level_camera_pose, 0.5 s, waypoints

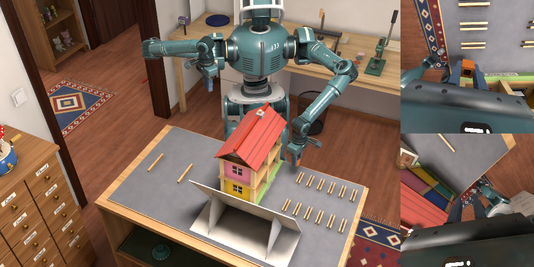R -32 1029 1523, 0 100 0, -50 0 87, 24. L 351 1321 1326, 0 100 0, -69 0 -72, 25. Base. Camera 1419, -4 65 76, 100 6 0
R492757631500600500450500587024 L588830581500600500431500428025 B500500500

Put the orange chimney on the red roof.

L582784583500600500450500413019
